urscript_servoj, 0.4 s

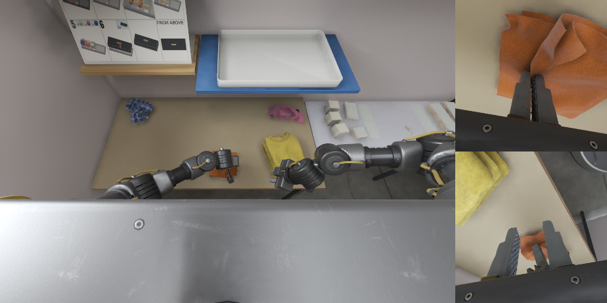R joints 51 46 -104 122 -34 -50 65, 341 -194 911, 26 26 -93, -93 34 -16, 30. L joints 23 5 -64 72 -18 -62 81, 452 -6 791, 33 -11 -94, 1 99 -11, 4. Torso joints 942. Base. Head 0 64. Camera 112 0 1617, 44 0 -90, 0 -100 0
servoj([0.8919, 0.8104, -1.8170, 2.1352, -0.5951, -0.8667, 1.1308]) # right
rq_move(186) # right
servoj([0.4011, 0.0888, -1.1132, 1.2482, -0.3092, -1.0793, 1.4213]) # left
rq_move(245) # left
set_torso([0.942])
set_base([0.000, 0.000, 0.0000])
set_head([0.0011, 1.1160])

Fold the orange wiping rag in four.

servoj([0.8917, 0.8109, -1.8169, 2.1349, -0.5939, -0.8660, 1.1294]) # right
servoj([0.4046, 0.0776, -1.1249, 1.2273, -0.2945, -1.0687, 1.4172]) # left
rq_move(255) # left
set_base([0.000, 0.000, 0.0002])
set_head([0.0011, 1.1148])
